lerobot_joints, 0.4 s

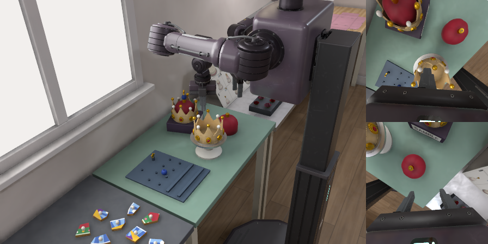R joints 98 64 -124 123 -66 -11 -79, 352 -266 181, 0 0 -100, 71 -71 0, 66. L joints 95 6 -112 98 -68 2 -59, 396 -27 200, 0 1 -100, -87 -50 0, 0. Torso joints 855. Base. Camera -296 1084 966, 49 -68 -54, -83 -56 -5
{"right_j1.pos": 97.8, "right_j2.pos": 64.1, "right_j3.pos": -123.5, "right_j4.pos": 123.3, "right_j5.pos": -65.7, "right_j6.pos": -11.5, "right_j7.pos": -79.0, "right_grip.pos": 60, "left_j1.pos": 94.6, "left_j2.pos": 6.1, "left_j3.pos": -112.3, "left_j4.pos": 97.5, "left_j5.pos": -68.0, "left_j6.pos": 1.6, "left_j7.pos": -59.3, "left_grip.pos": 0, "t1.pos": 855.4, "forward.pos": 0.0, "left.pos": 0.0, "turn_left.pos": 0.0}

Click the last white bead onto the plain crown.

{"right_j1.pos": 97.7, "right_j2.pos": 64.2, "right_j3.pos": -123.6, "right_j4.pos": 123.2, "right_j5.pos": -65.6, "right_j6.pos": -11.5, "right_j7.pos": -79.3, "right_grip.pos": 60, "left_j1.pos": 92.8, "left_j2.pos": 8.1, "left_j3.pos": -115.0, "left_j4.pos": 95.4, "left_j5.pos": -65.4, "left_j6.pos": 0.3, "left_j7.pos": -63.3, "left_grip.pos": 0, "t1.pos": 855.7, "forward.pos": 0.0, "left.pos": 0.0, "turn_left.pos": 0.0}
